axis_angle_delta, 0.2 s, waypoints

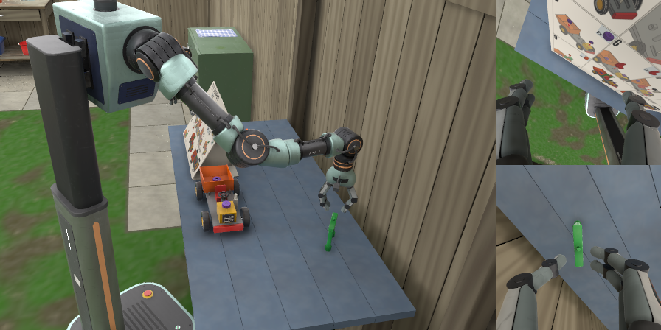R 496 -545 951, 0 0 -100, -50 86 0, 35, tips 0 -27 145, 12 26 146, -12 25 147. L 514 334 990, 0 0 -100, 0 -100 0, 126, tips 0 75 145, 12 -74 147, -12 -74 147. Base. Camera -511 -1202 1778, 59 63 -51, 75 -67 4

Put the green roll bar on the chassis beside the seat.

right position: 0.0 0.0 -4.0; gripper: 3.5; thumb: 0.0 0.0 0.0; index: 0.0 0.0 0.0; middle: 0.0 0.0 0.0
left position: 0.1 0.0 0.0; rotation: -0.78 -0.62 -0.02 0.1
base: 0.0 0.1 0.0
